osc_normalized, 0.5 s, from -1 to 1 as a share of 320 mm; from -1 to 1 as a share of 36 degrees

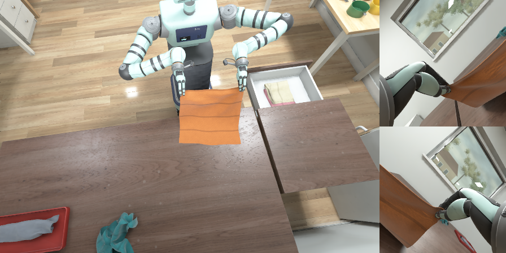R 574 -112 986, 66 -5 -75, 75 -5 66, 0, tips 12 34 105, 17 43 106, 3 40 106. L 605 180 987, 66 -7 -75, -74 9 -66, 0, tips 12 -31 105, 14 -40 105, 3 -39 106. Base. Camera 1089 -127 1756, -39 2 -92, 16 99 -4

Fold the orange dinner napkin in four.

[-0.061, 0.179, 0.174, 0.008, 0.143, -0.069, 1.00, 0.000, 0.000, 0.000, 0.000, 0.000, 0.000, 0.000, 0.000, 0.000, 0.007, 0.166, 0.169, 0.022, 0.142, -0.129, 1.00, 0.000, 0.000, 0.000, 0.000, 0.000, 0.000, 0.000, 0.000, 0.000, 0.000, 0.000, 0.000]
